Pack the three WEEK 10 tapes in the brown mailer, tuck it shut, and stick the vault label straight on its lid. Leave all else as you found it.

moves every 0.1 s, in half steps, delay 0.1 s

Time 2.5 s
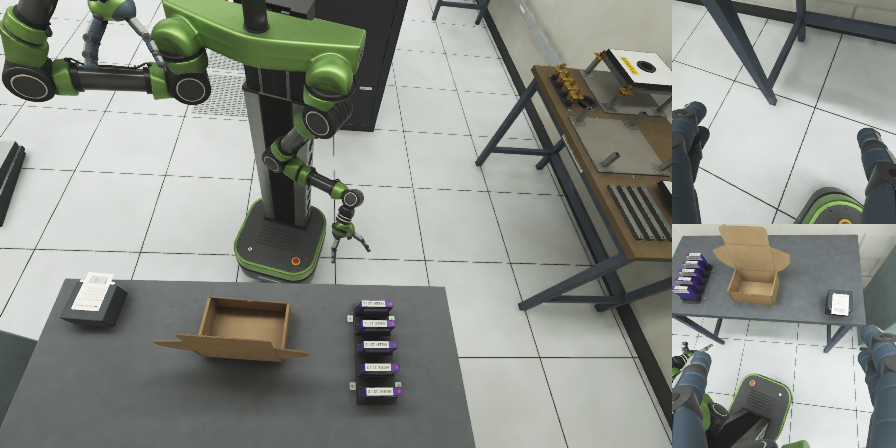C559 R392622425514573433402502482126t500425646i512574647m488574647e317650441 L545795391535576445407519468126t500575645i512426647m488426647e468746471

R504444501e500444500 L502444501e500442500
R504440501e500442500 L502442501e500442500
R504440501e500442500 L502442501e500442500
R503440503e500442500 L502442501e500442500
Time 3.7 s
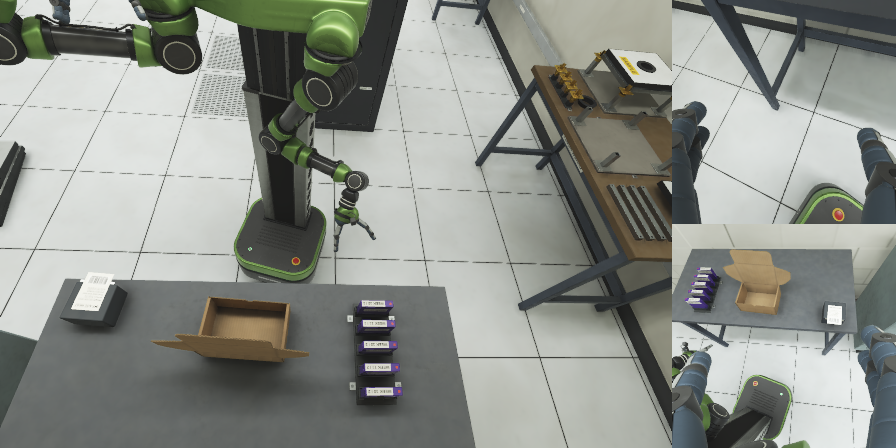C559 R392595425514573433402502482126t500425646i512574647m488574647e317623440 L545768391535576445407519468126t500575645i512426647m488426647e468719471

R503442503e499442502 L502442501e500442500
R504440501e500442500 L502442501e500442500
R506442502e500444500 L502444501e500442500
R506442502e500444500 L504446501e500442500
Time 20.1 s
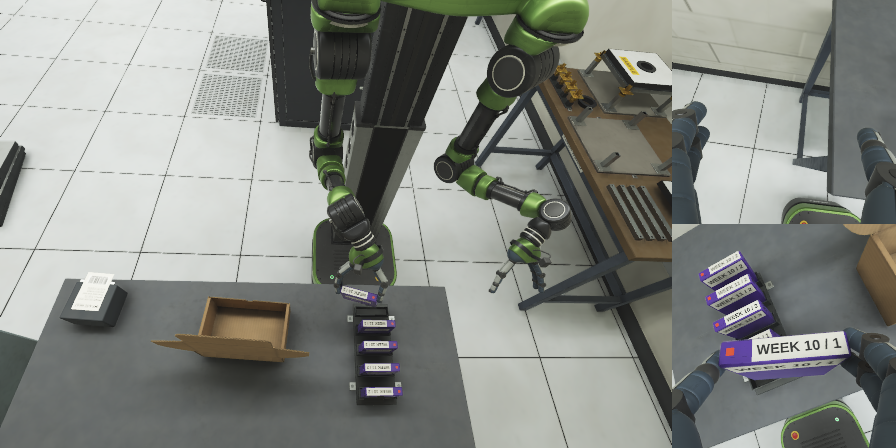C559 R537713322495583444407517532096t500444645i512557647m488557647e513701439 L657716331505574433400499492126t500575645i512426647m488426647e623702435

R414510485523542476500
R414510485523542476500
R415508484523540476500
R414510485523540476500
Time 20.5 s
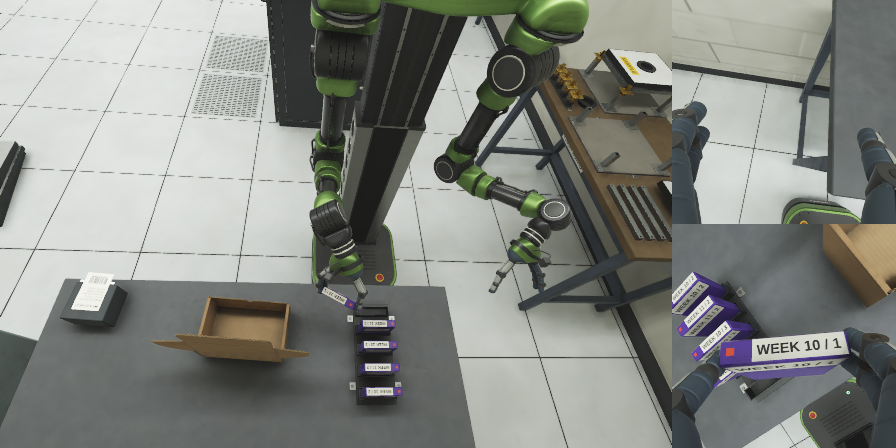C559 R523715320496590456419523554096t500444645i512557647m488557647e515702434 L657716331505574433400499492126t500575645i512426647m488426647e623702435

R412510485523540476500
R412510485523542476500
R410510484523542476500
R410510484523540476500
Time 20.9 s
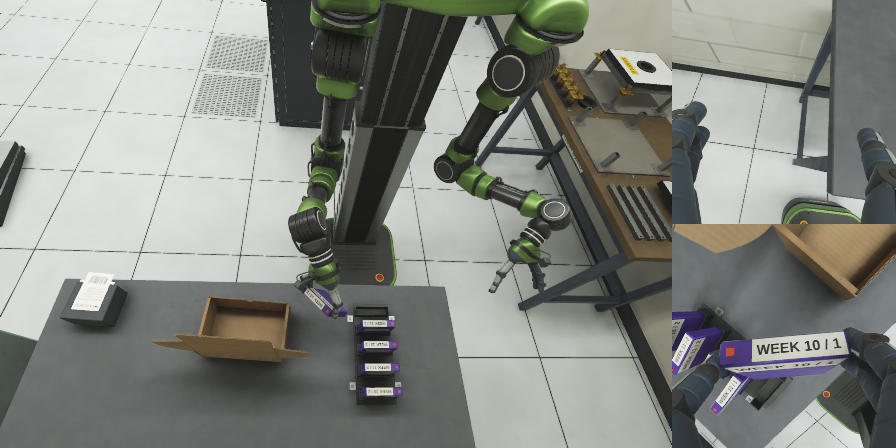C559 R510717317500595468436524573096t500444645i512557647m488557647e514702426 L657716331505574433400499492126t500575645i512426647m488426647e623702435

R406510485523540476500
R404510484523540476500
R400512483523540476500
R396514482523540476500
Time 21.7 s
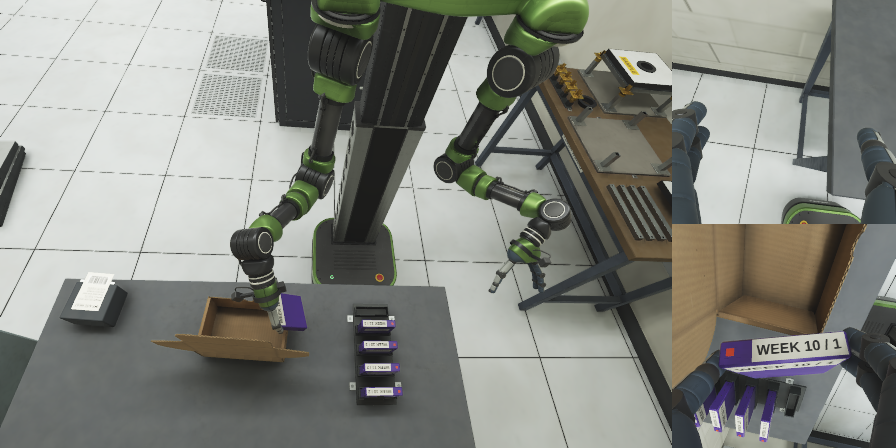C559 R480722311517598490479513597096t500444645i512557647m488557647e503698407 L657716331505574433400499492126t500575645i512426647m488426647e623702435

R406512485520534479500
R422508488516528484500
R446504492512520489500
hold
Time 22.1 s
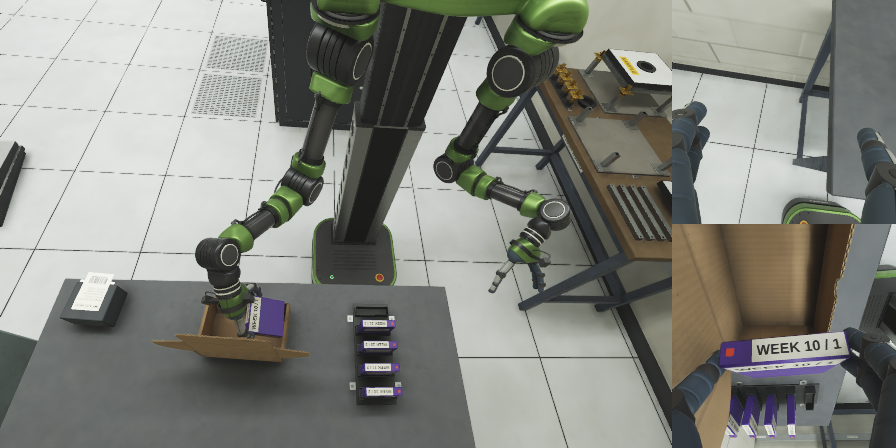C559 R465724308527596497499503600096t500444645i512557647m488557647e494694398 L657716331505574433400499492126t500575645i512426647m488426647e623702435

hold
hold
hold
hold
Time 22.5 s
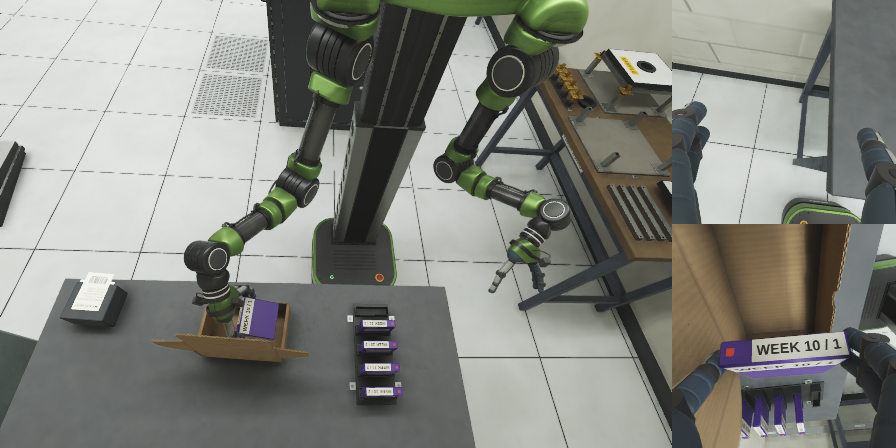C559 R461725308530596499504500600096t500444645i512557647m488557647e492692396 L657716331505574433400499492126t500575645i512426647m488426647e623702435

hold
hold
hold
R503496503
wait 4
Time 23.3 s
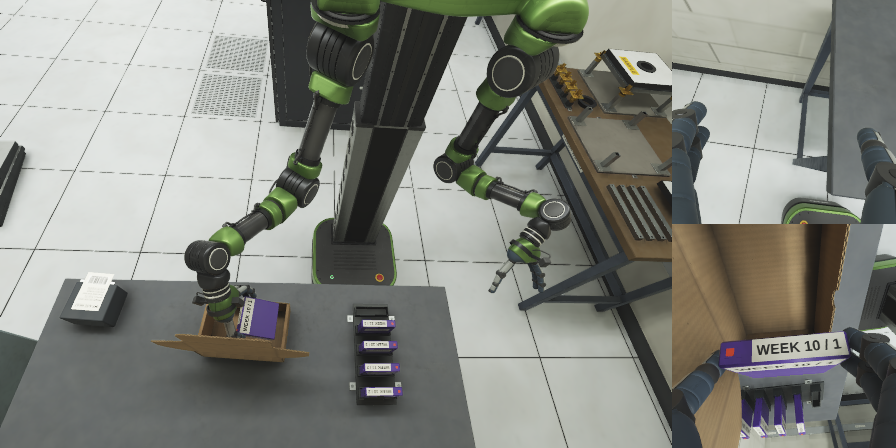C559 R461724308529596499504500600096t500444645i512557647m488557647e492692396 L657716331505574433400499492126t500575645i512426647m488426647e623702435

R503510492
R506526483498502499500
R506552481
R505576485
R504594493500502500500
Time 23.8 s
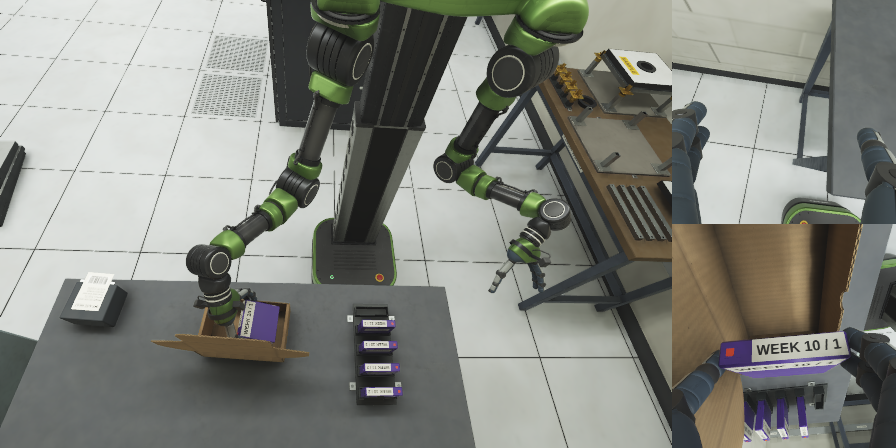C559 R462728306529596498505500600096t500444645i512557647m488557647e492692395 L657716331505574433400499492126t500575645i512426647m488426647e623702435

R503602499
R501596503
R501586503
R497568503
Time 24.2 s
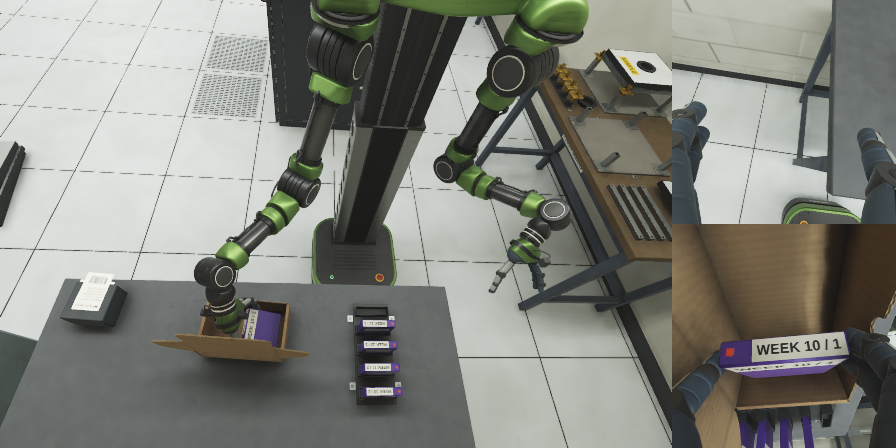C559 R462743305530595499506500600096t500444645i512557647m488557647e493693396 L657716331505574433400499492126t500575645i512426647m488426647e623702435

R495554502
R495542502
R495538502
R497538503
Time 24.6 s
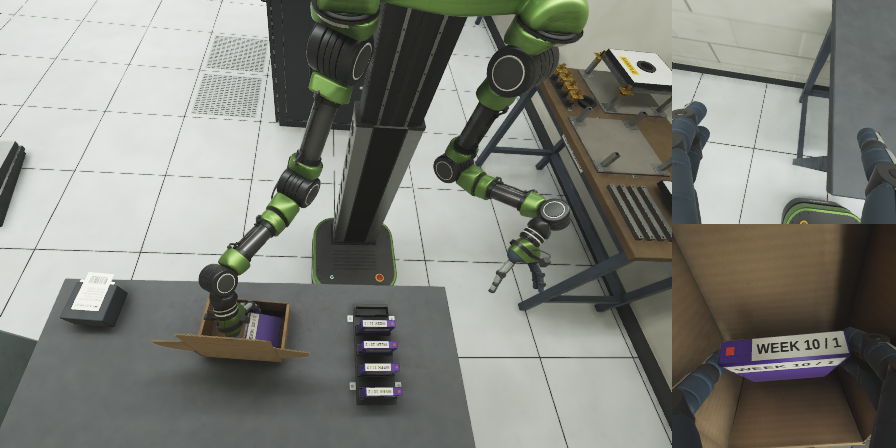C559 R461753305530596498506500600096t500444645i512556647m488557646e493692396 L657716331505574433400499492126t500575645i512426647m488426647e623702435

R497538503
R497534503
R497530501
R499520502
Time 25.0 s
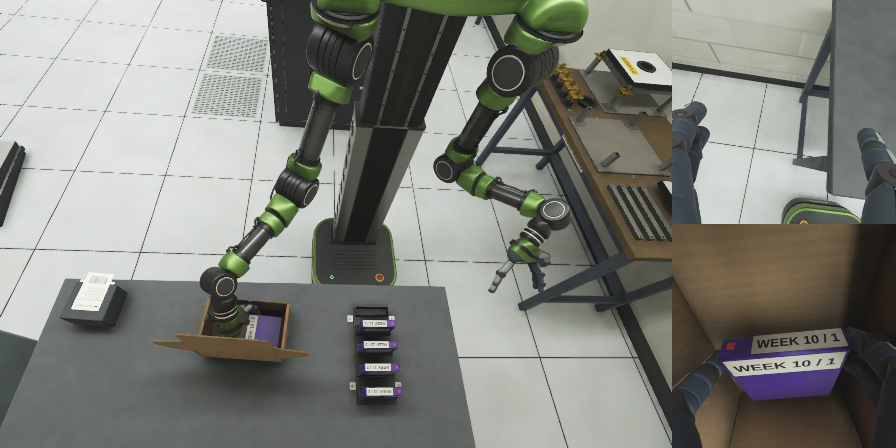C559 R461759305530595498506500600096t500444645i512556647m488557646e492692395 L657716331505574433400499492126t500575645i512426647m488426647e623702435

R501512503
hold
hold
hold
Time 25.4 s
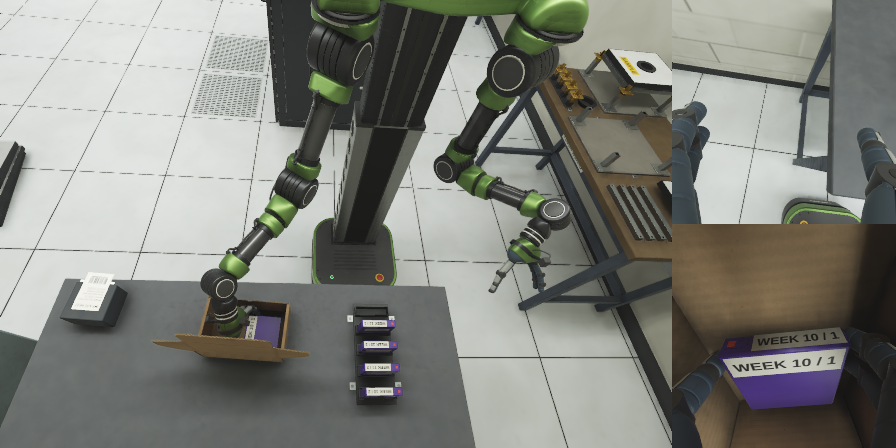C559 R460761305530595498506500600096t500444645i512557647m488557646e491691394 L657716331505574433400499492126t500575645i512426647m488426647e623701435

R499498502500500500500
hold
hold
hold
R501498503500500500500
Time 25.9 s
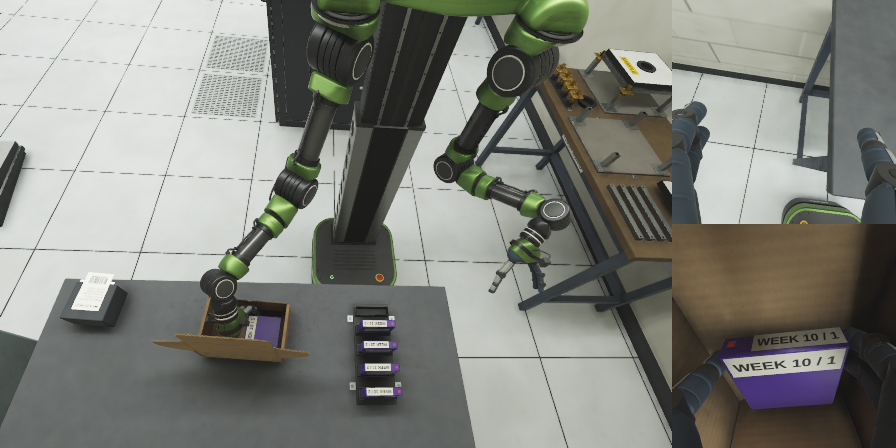C559 R460761305530595499506500600096t500444645i512557647m488557646e491691394 L657716331505574433400499492126t500575645i512426647m488426647e623702435

hold
hold
hold
R501498503500500500500
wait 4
Rt500514501i500489501m500489501
Rt500501500i500499500m500499500
Rt500499500i500501500m500501500
Rt500498500i500503500m500502500
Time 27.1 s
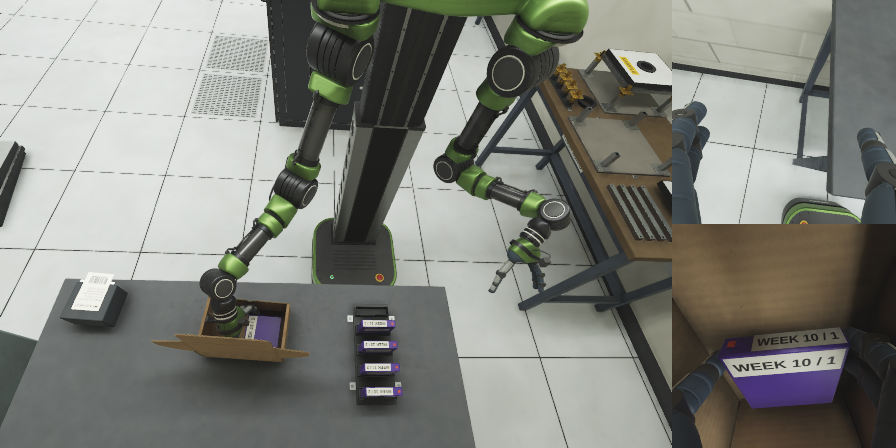C559 R460761305531595498506500600097t500443645i512557647m488557646e491691394 L657716331505574433400499492126t500575645i512426647m488426647e623702435

Rt500497500i500504500m500503500
Rt500497500m500504500
Rm500503500
Rt500498500m500501500
hold
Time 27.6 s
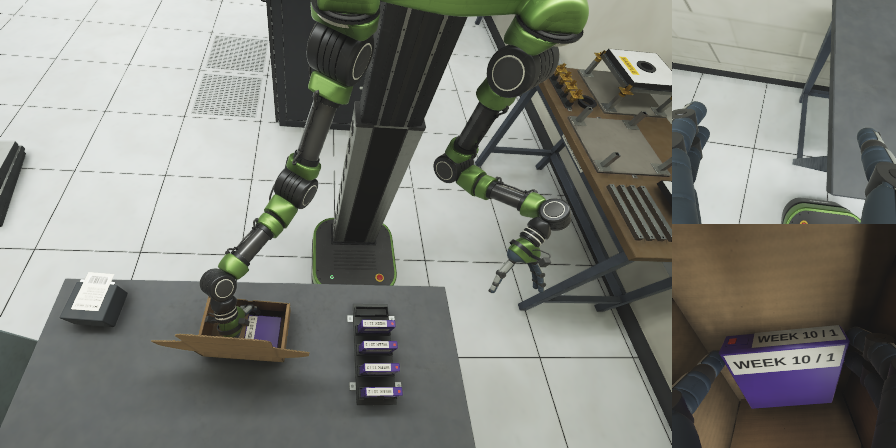C559 R460761305531595499506500600106t500438645i512561647m488562646e491691394 L657716331505574433400499492126t500575645i512426647m488426647e623702435

hold
R501492503499500502500
R501478503
R502452501499500504500
R502418501
R504388501
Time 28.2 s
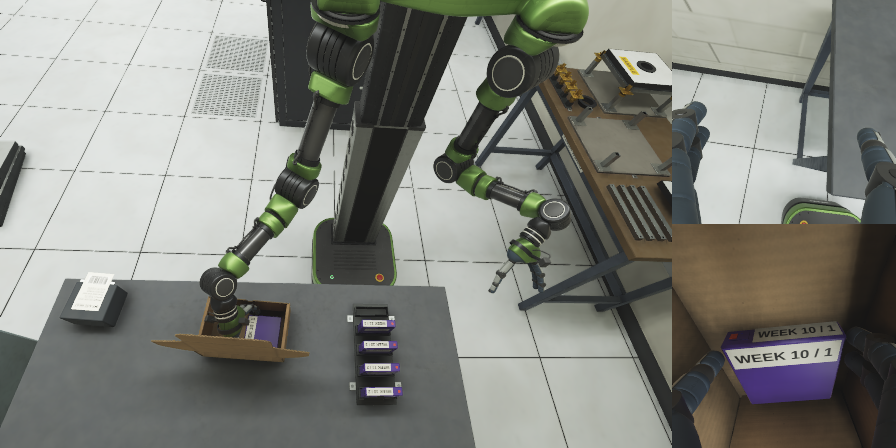C559 R460759305530595498506500600107t500438645i512561647m488562646e492692395 L657716331505574433400499492126t500575645i512426647m488426647e623702435

R506368502
R517366506497494501500
R542378512493486508500
R571406522487476514500
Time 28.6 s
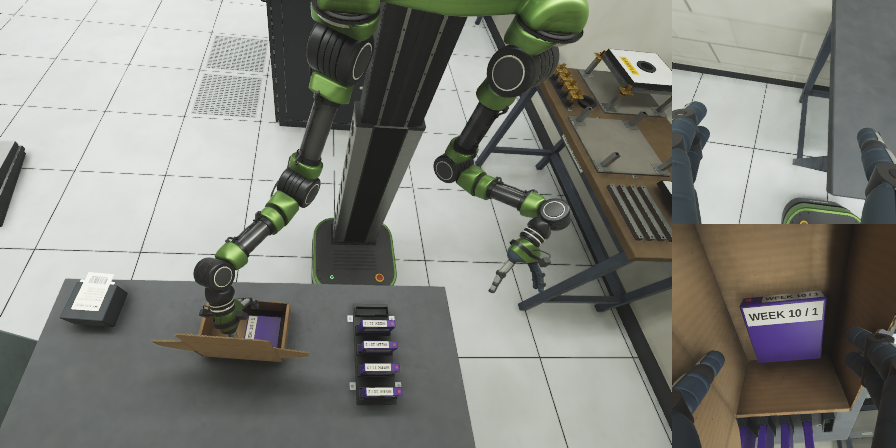C559 R461741305529596498505501600107t500438645i512561647m488562646e493693396 L657716331505574433400499492126t500575645i512426647m488426647e623702435

R594438528483470519500
R607464532480464523500
R614480532478462522500
R614486531477460524500
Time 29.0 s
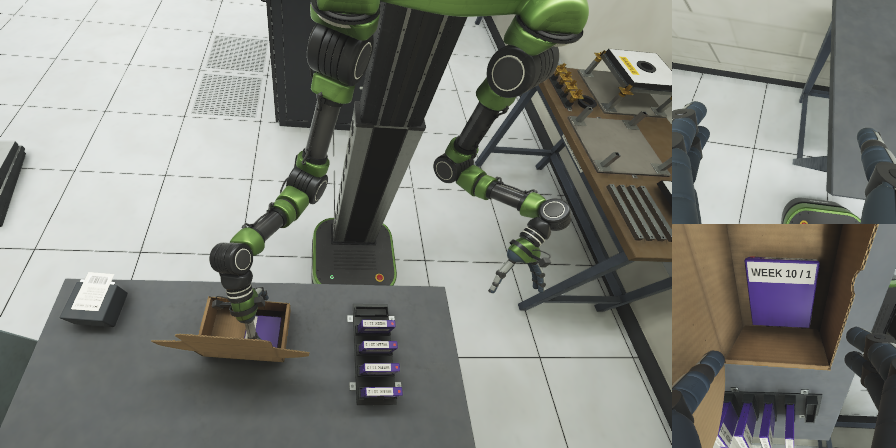C559 R473729308520598493491509599107t500438645i512561647m488562646e500697403 L657716331505574433400500492126t500575645i512426647m488426647e623702435

R610490525477460524500
R605490519477460524500
R603492514477460524500
R599492508475462523500
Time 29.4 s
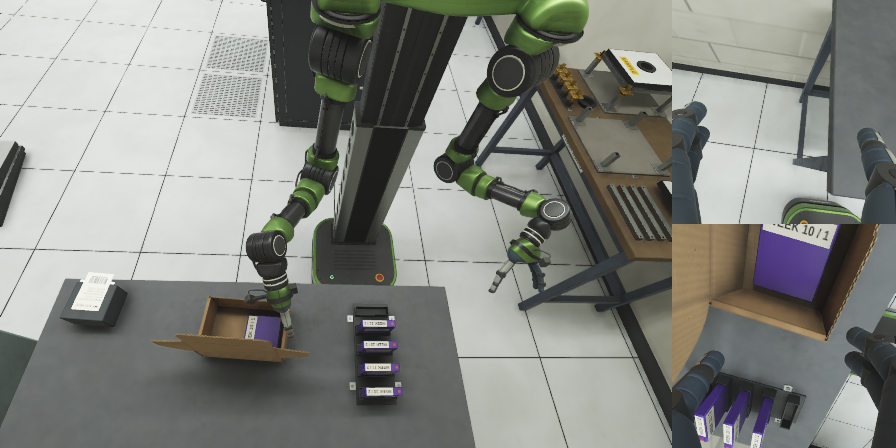C559 R490727312509598484468518593107t500438645i512561647m488562646e509700414 L657716331505574433400499492126t500575645i512426647m488426647e623702435

R594494503475462523500
R590494497475462523500
R588496490477460524500
R585496487477460524500
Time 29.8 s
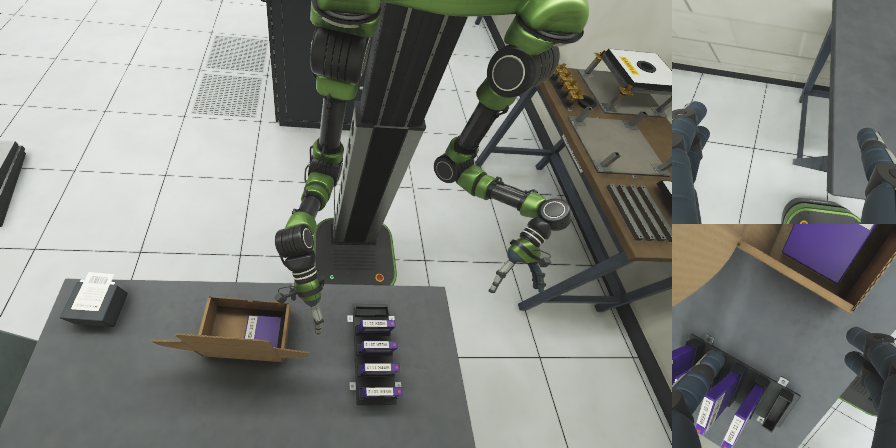C559 R505726312501596473447524582107t500438645i512561647m488562646e513701422 L657716331505574433400499492126t500575645i512426647m488426647e623702435

R584498484477460524500
R582498483475460523500
R582498483475460523500
R582498483475462523500
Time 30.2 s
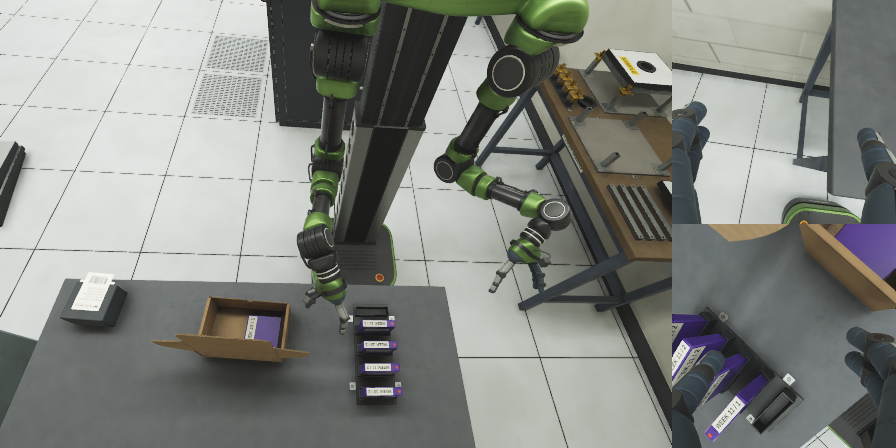C559 R518726309496592461428524565107t500438645i512561647m488562646e514702426 L657716331505574433400499492126t500575645i512426647m488426647e623702435

R580496483475462523500
R580496483476462526500
R580498483476460526500
R580498483477460524500
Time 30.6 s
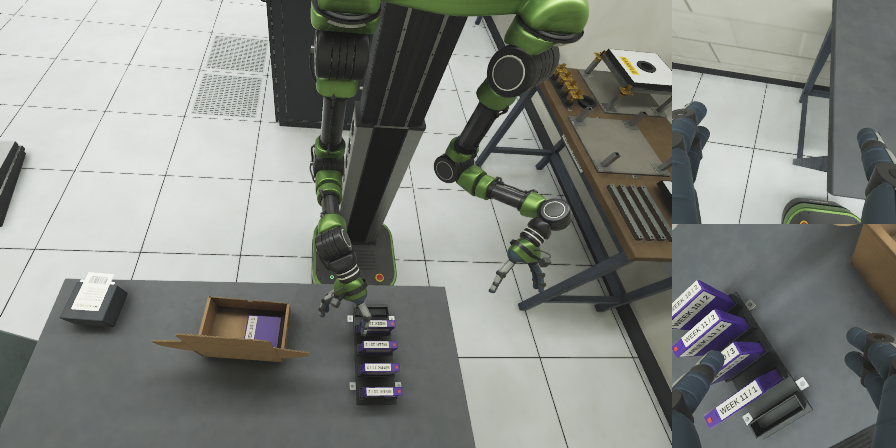C559 R530725306493585448413521545107t500438645i512561647m488562646e515702427 L657716331505574433400499492126t500575645i512426647m488426647e623702435

R580498481475460523500
R580498483475460523500
R580498483475460523500
R578502482477462524500
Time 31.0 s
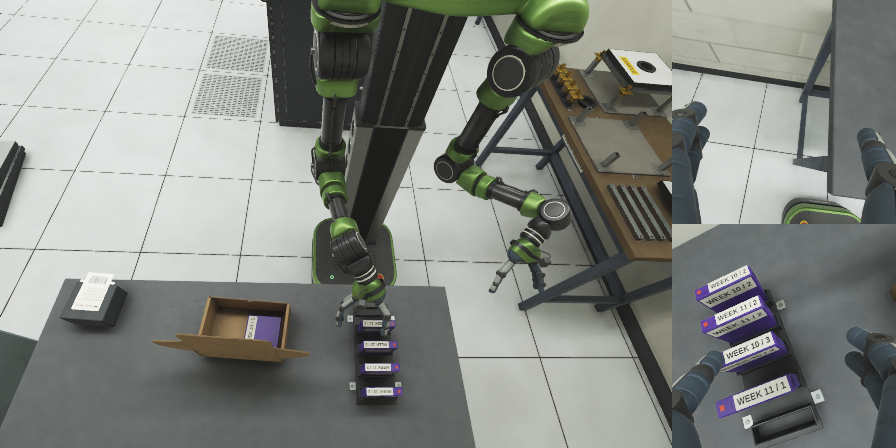C559 R545725302495576435403512521107t500438645i512561647m488562646e515702426 L657716331505574433400499492126t500575645i512426647m488426647e623702435

R573512478480464523500
R561524476483470518500
R538536475488480511500
R520538479
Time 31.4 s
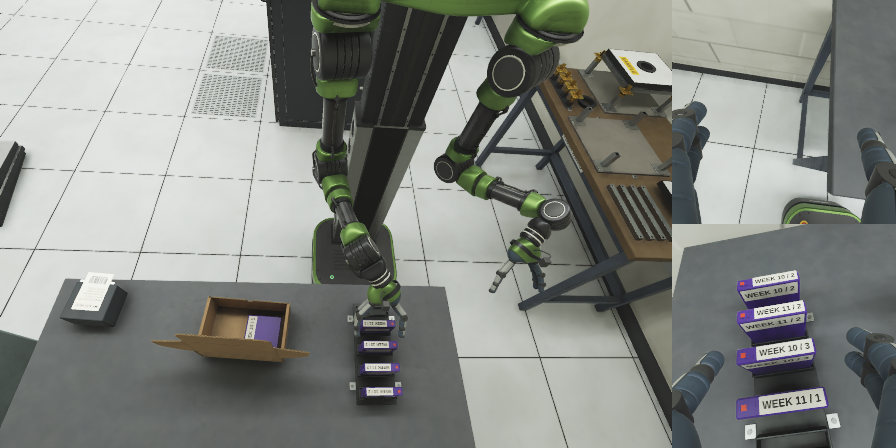C559 R556727299500568427400502502107t500438645i512561647m488562646e516701422 L657716331505574433400499492126t500575645i512426647m488426647e623702435

R506528487
hold
hold
hold
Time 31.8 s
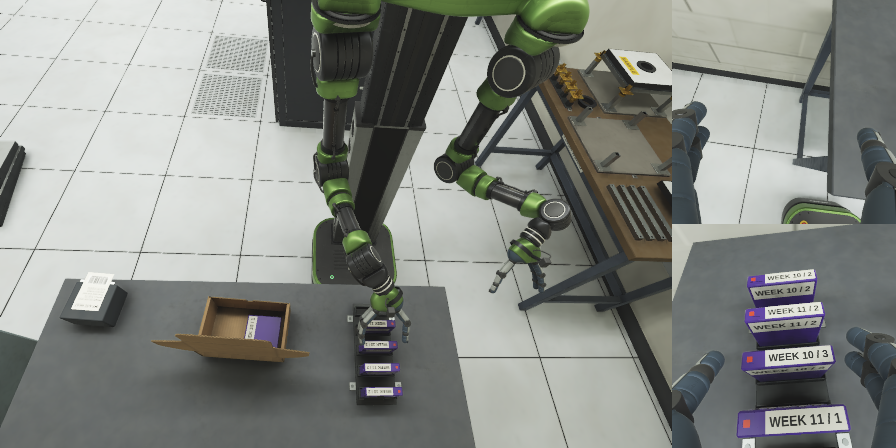C559 R557731296501566425400500499107t500438645i512561647m488562646e517701421 L657716331505574433400499492126t500575645i512426647m488426647e623702435

hold
hold
hold
R497498501
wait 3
R496512499t500497500i500503500m500503500
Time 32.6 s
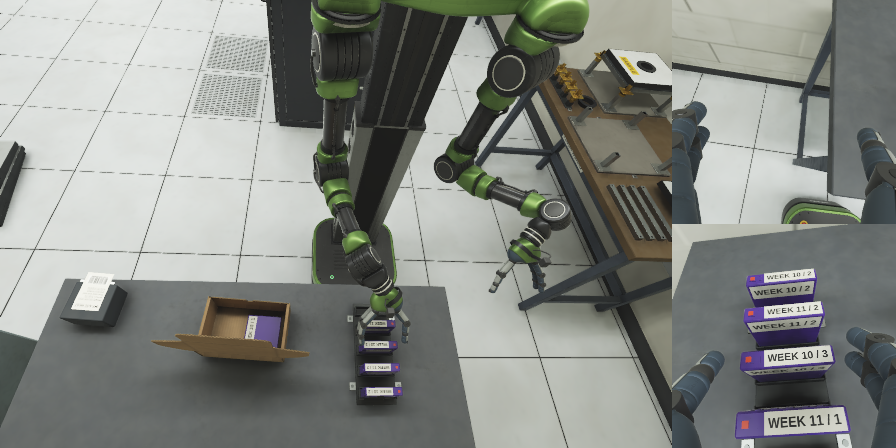C559 R557731296501566425400500499107t500438645i512561647m488562646e517701421 L657716331505574433400499492126t500575645i512426647m488426647e623702435

R497526497
R496540494
R498546495
R497548497
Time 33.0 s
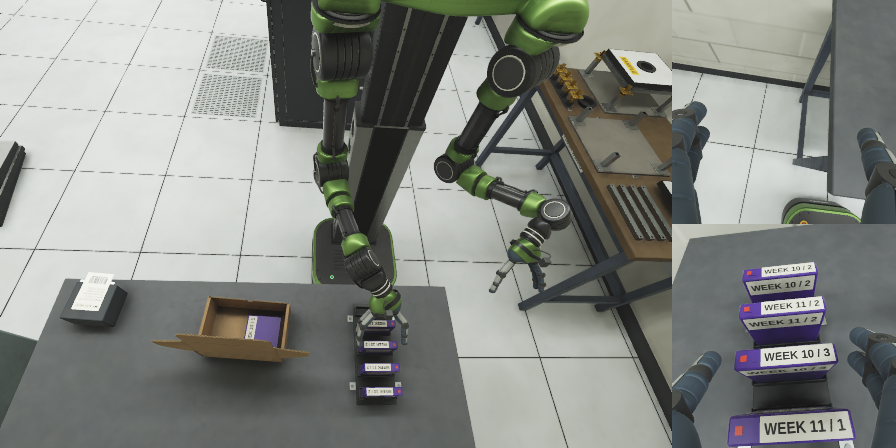C559 R557736295501566425400500499112t500435645i512564647m488564646e517701421 L657716331505574433400499492126t500575645i512426647m488426647e623702435

R499542497
R498530499
hold
R499506502
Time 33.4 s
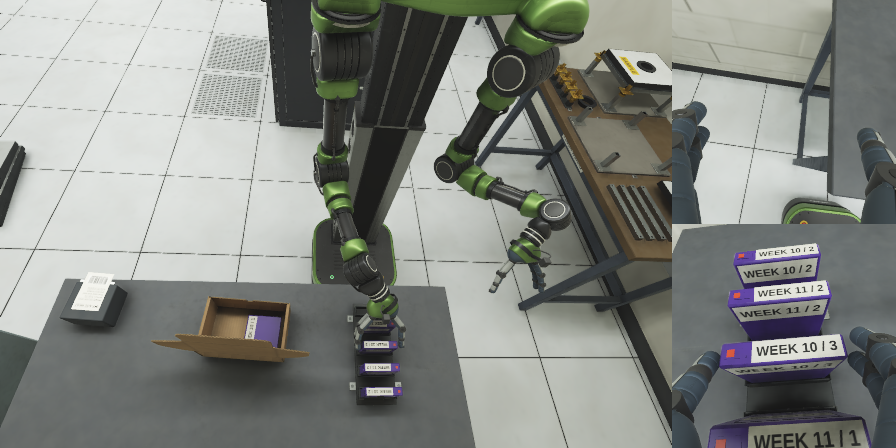C559 R557742295501566425400500499113t500435645i512564647m488564646e517701420 L657716331505574433400499492126t500575645i512426647m488426647e623702435

hold
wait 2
Rt500509500i500491500m500490500
Rt500513500i500488500m500486500
Rt500513500i500488500m500487500
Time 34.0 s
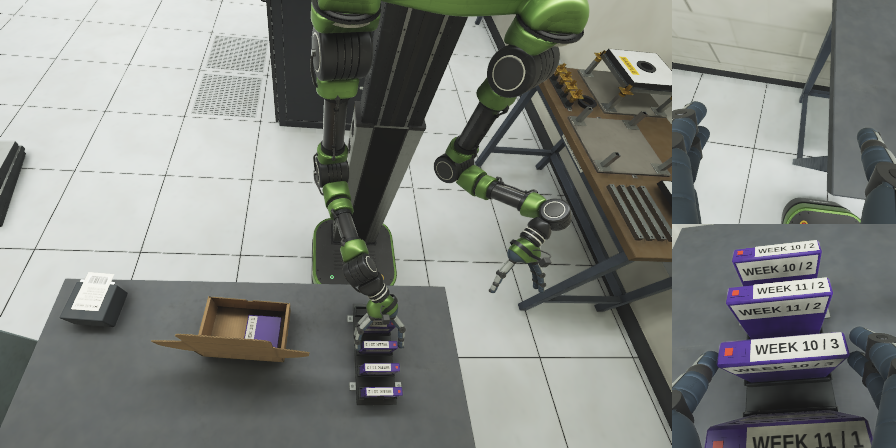C559 R557742295501566425400500499109t500436645i512563647m488563646e517701420 L657716331505574433400499492126t500575645i512426647m488426647e623702435

Rt500502501i500500501m500498501
Rt500510502i500494501m500492502
Rt500520502i500487502m500485502
Rt500525500i500482501m500480501
hold
Rt500524499i500481500m500479500
Rt500524500
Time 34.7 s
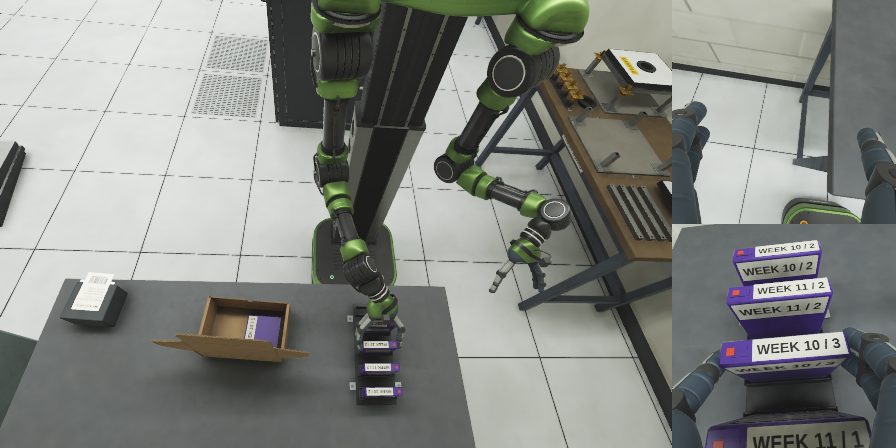C559 R557742295501566425400500499096t500443645i512556647m488556647e517701420 L657716331505574433400499492126t500575645i512426647m488426647e623702435

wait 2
R499488502
R499472502
R499446502
R499420504
R498394506
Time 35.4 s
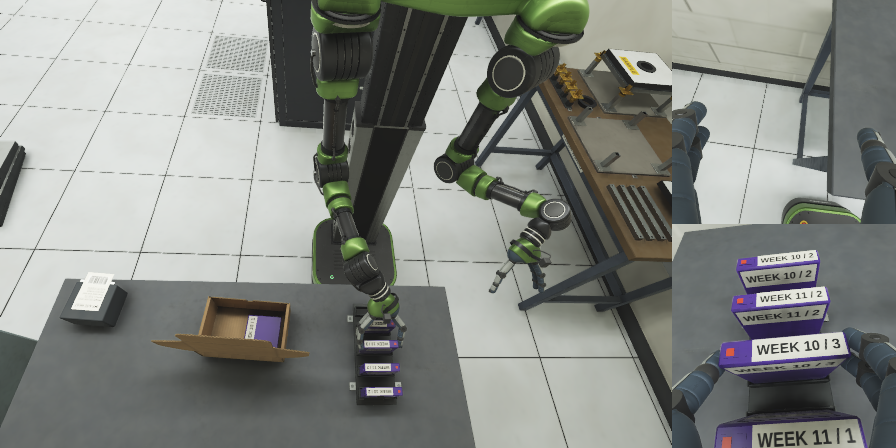C559 R557738294501566425400500499096t500443645i512556647m488556647e517701420 L657716331505574433400499492126t500575645i512426647m488426647e623702435

R499374510
R489368513503506497500
R473376518507514492500
R454404522513522486500
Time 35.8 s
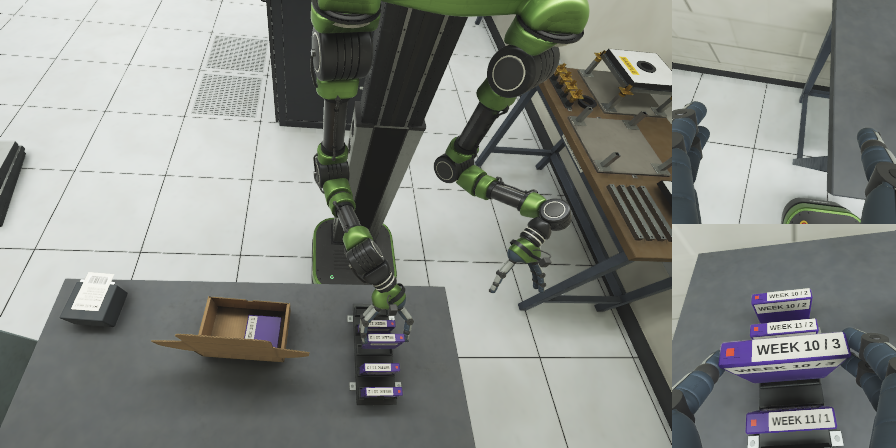C559 R556720296501567426400501500096t500443645i512556647m488556647e517701419 L657716331505574433400499492126t500575645i512426647m488426647e623702435

R438444526517530481500
R428476526520534479500
R423498527522536478500
R421504526523538476500
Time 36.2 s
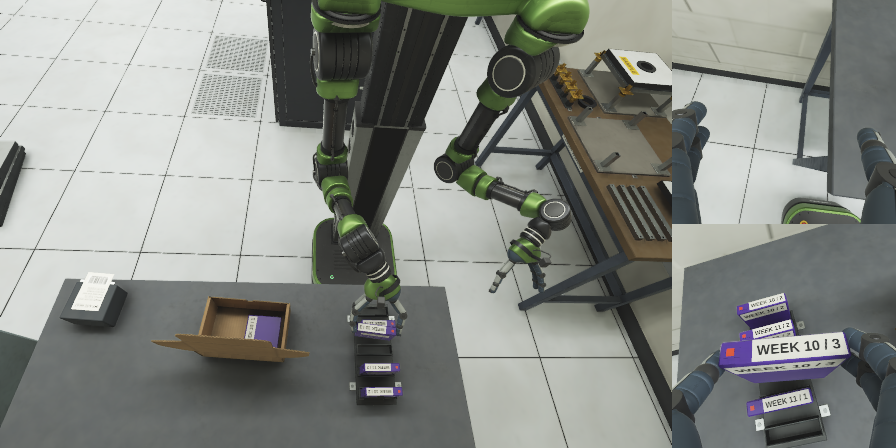C559 R547711299497574432402510516096t500443645i512556647m488556647e517701419 L657716331505574433400499492126t500575645i512426647m488426647e623702435

R421508526523538476500
R421508526523538476500
R421508526523538476500
R421508526523538476500
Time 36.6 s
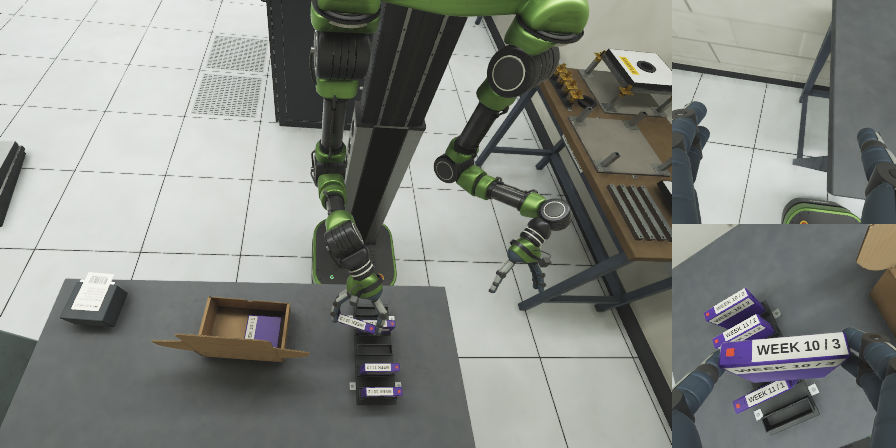C559 R535713303494582443409519537096t500443645i512556647m488556647e515701421 L657716331505574433400499492126t500575645i512426647m488426647e623702435

R421508526523540476500
R421508526523538476500
R421510526523538476500
R422510524523538476500
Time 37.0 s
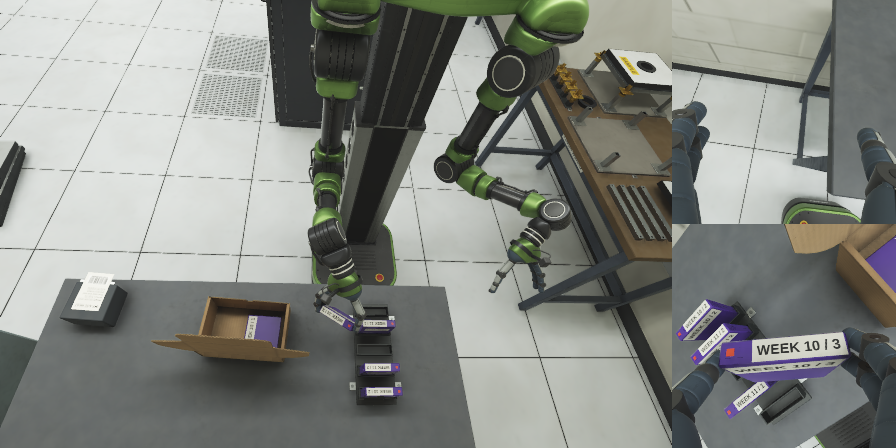C559 R522715307495589455422524557096t500443645i512556647m488556647e514701422 L657716331505574433400499492126t500575645i512426647m488426647e623702435

R420510523523538476500
R420508523523538476500
R418508523523538476500
R417510520523538476500
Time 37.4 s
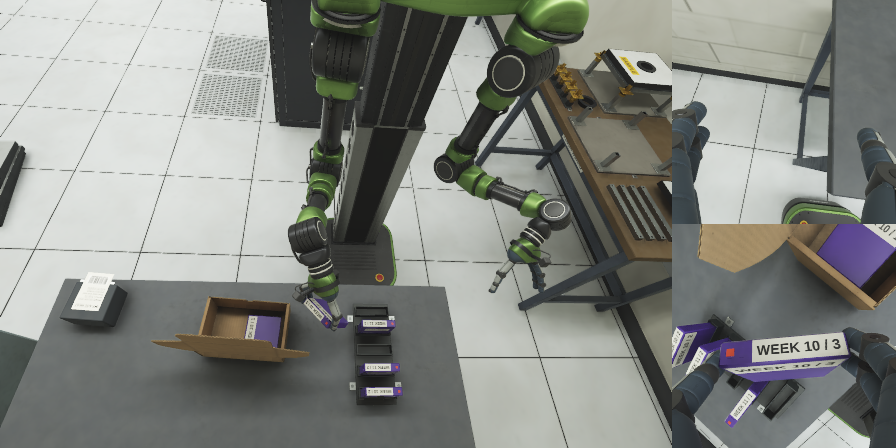C559 R510717310500595468438525574096t500443645i512557647m488556647e513701421 L657716331505574433400499492126t500575645i512426647m488426647e623702435

R414510517523538476500
R411510512523538476500
R407510506523538476500
R404512501522538478500
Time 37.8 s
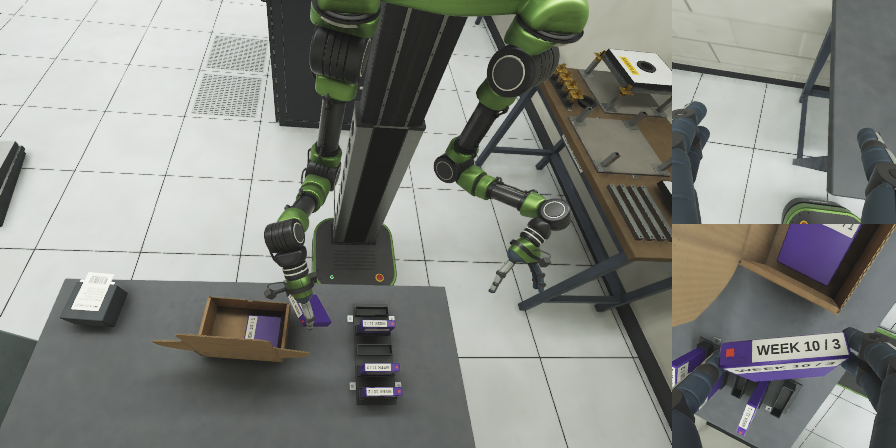C559 R497719313507598479458522588096t500443645i512557647m488556647e511701417 L657716331505574433400499492126t500575645i512426647m488426647e623702435

R401512498522538478500
R399514493523538476500
R396514490523538476500
R395514485523538476500
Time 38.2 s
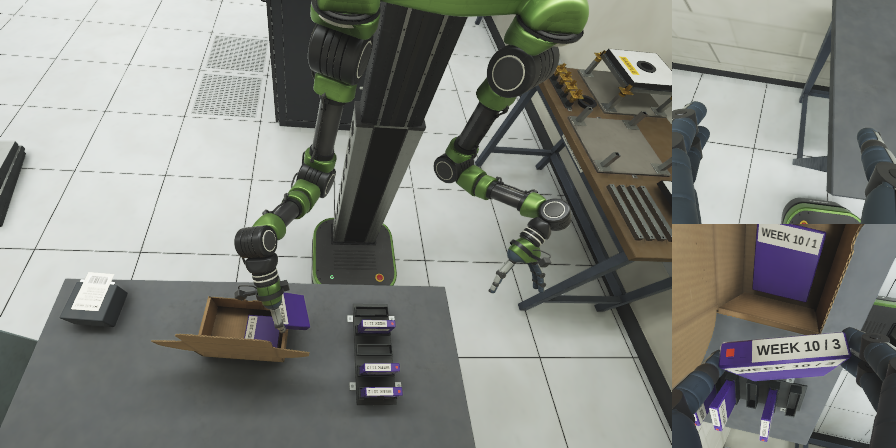C559 R482721312516598489479514597096t500443645i512556647m488556647e505699409 L657716331505574433400499492126t500575645i512426647m488426647e623702435

R399512487522536478500
R411510489519532481500
R429508491516526484500
R451504494510518491500
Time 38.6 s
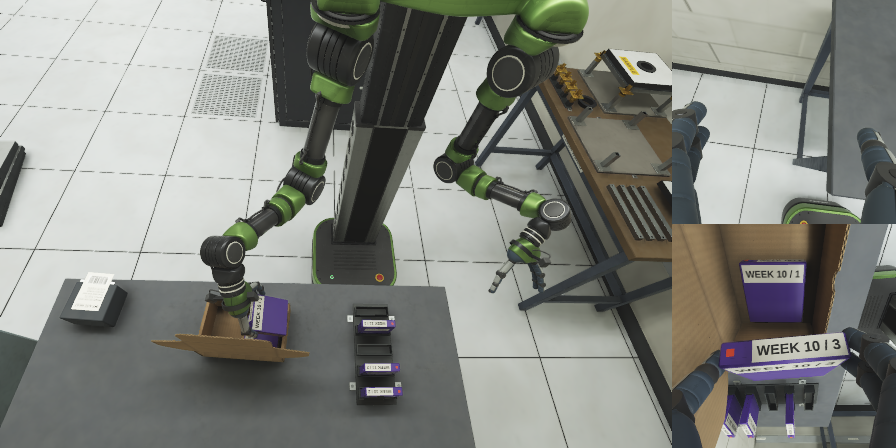C559 R465724309527596497501503600096t500443645i512556647m488556647e495694399 L657716331505574433400499492126t500575645i512426647m488426647e623702435

hold
R489498501
R497496501500502500500
R499496502
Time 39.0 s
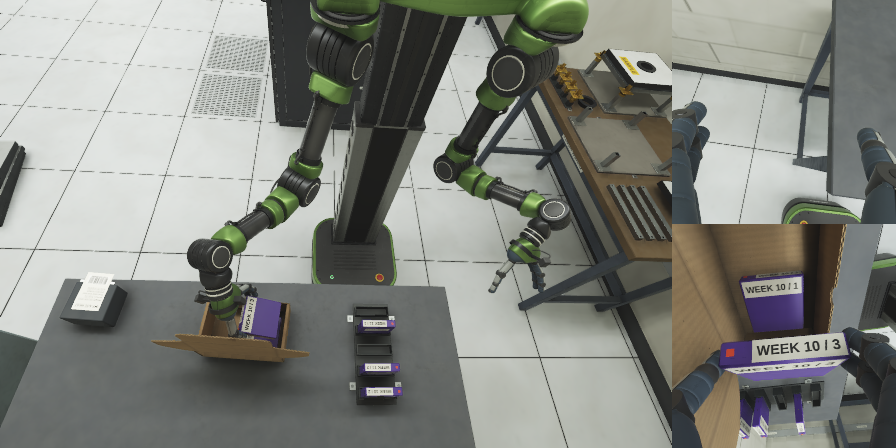C559 R462724309529596498505500600096t500443645i512556647m488556647e493693397 L657716331505574433400499492126t500575645i512426647m488426647e623702435

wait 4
R503496503501500498500
hold
hold
hold
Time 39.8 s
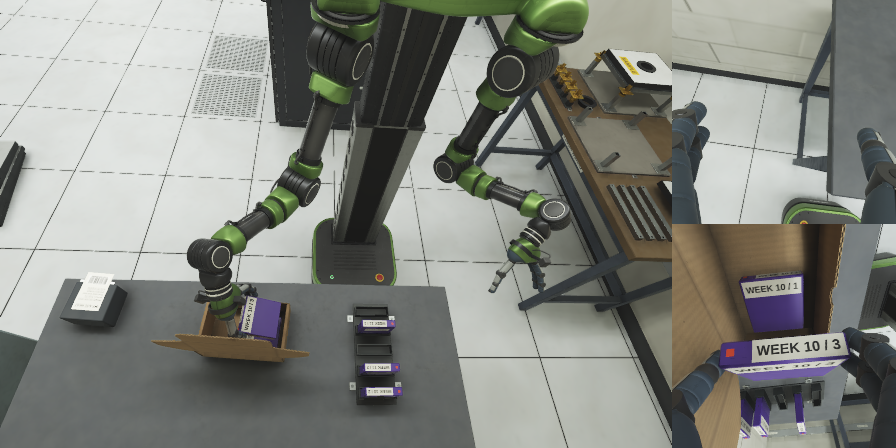C559 R462724309529596498506500600096t500443645i512556647m488556647e493693397 L657716331505574433400499492126t500575645i512426647m488426647e623702435

R499508491
R498522480
R495550477499500497500
R494574481499500496500
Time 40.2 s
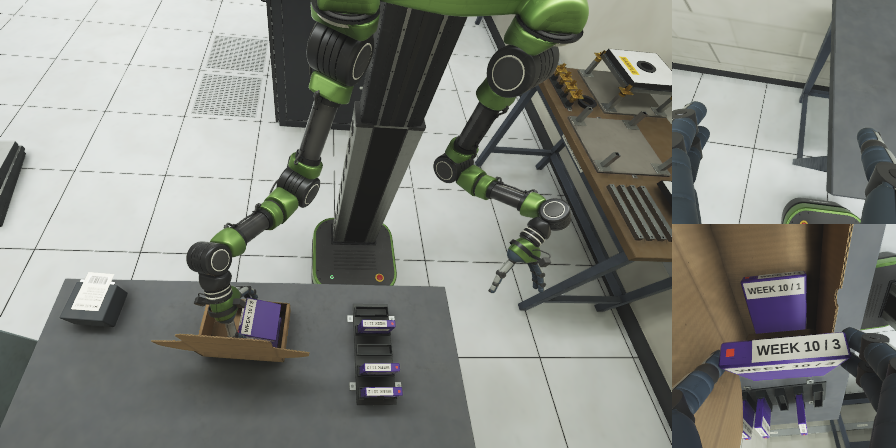C559 R462726307530595498506500600096t500443645i512556647m488556647e492693396 L657716331505574433400499492126t500575645i512426647m488426647e623702435

R492592491498500493500
R492596497499500491500
R493586502
R495572502
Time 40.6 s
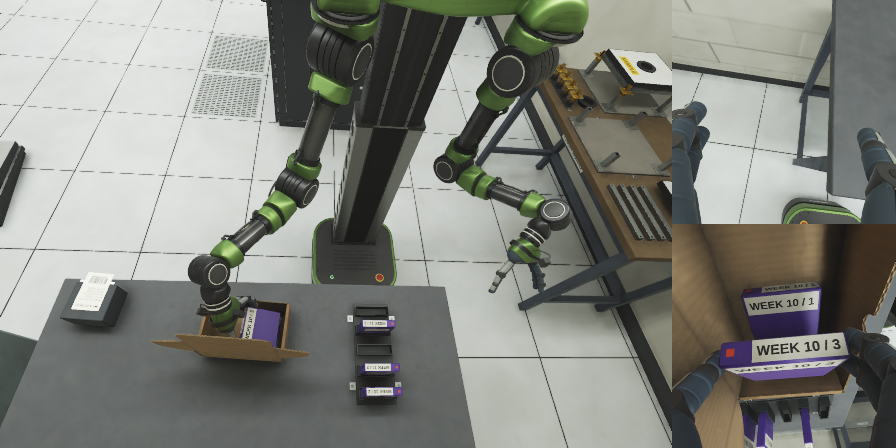C559 R461742305534594499505500600096t500443645i512556647m488556647e491692395 L657716331505574433400499492126t500575645i512426647m488426647e623702435

R495556502
R495546502
R497540503
R497536503
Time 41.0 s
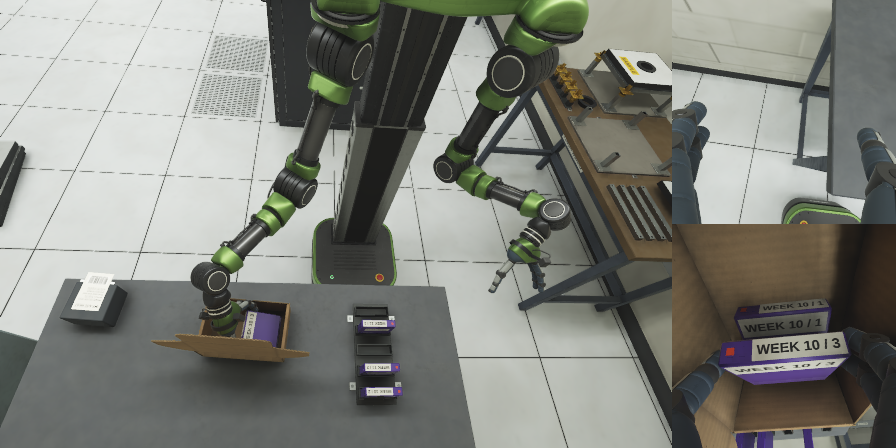C559 R460750305534594498505500600096t500443645i512556647m488556646e491692395 L657716331505574433400499492126t500575645i512426647m488426647e623702435

R499536504
R499532504
R499522504
hold
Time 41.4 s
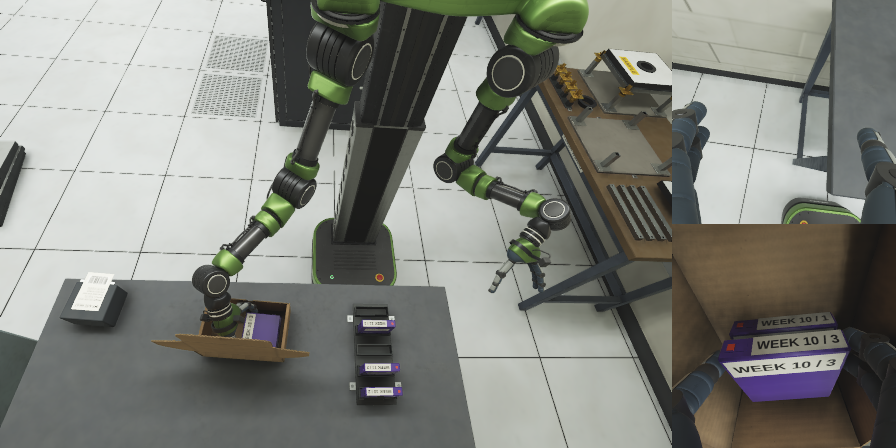C559 R459755305535594498505500600096t500443645i512556647m488556646e490691394 L657716331505574433400499492126t500575645i512426647m488426647e623702435

hold
R501500503
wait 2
R501500503t500512501i500490501m500490501
Rt500501500i500500501m500500501
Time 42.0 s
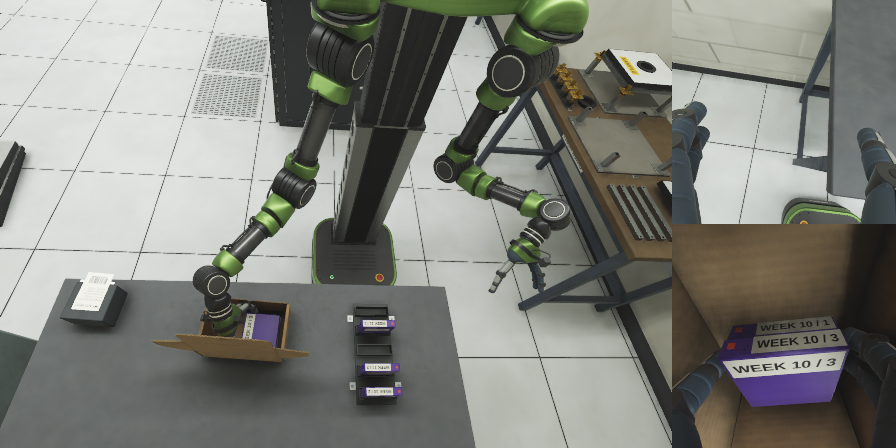C559 R459756305535594498506500600096t500443645i512556647m488556646e490691394 L657716331505574433400499492126t500575645i512426647m488426647e623702435

Rt500498500i500502500m500501500
Rt500497500i500502500m500502500
R502498501t500496500i500503500m500503500
Ri500503500m500503500
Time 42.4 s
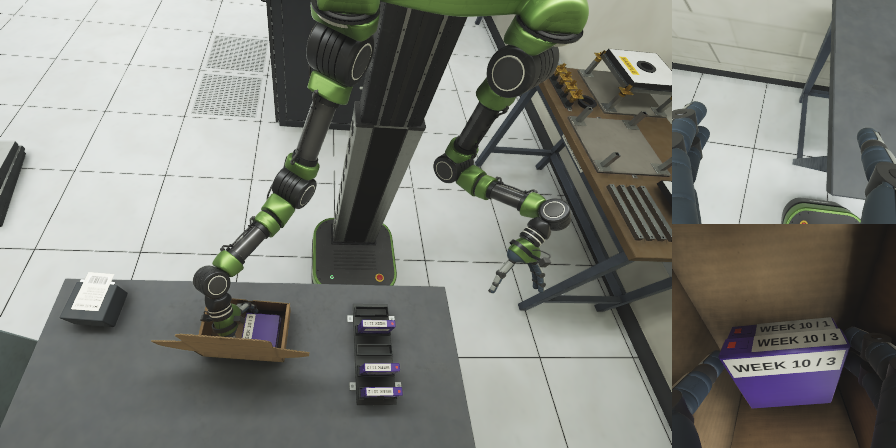C559 R459757305534594498505500600102t500440645i512559647m488559646e490691394 L657716331505574433400499492126t500575645i512426647m488426647e623702435

Ri500502500
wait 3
R501488503
R501470503
R504442501499500502500
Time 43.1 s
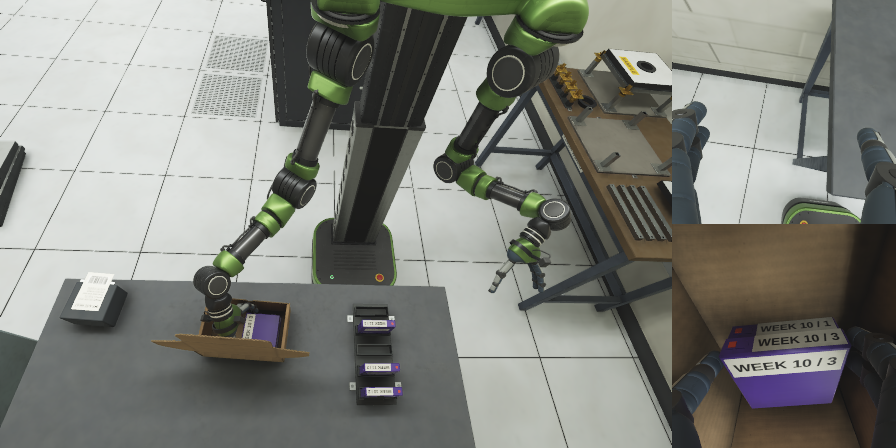C559 R459756305534594498505500600106t500438645i512561647m488561646e490691394 L657716331505574433400499492126t500575645i512426647m488426647e623702435

R506412502501500504500
R512386502499500508500
R520370505499496510500
R540378512494490513500
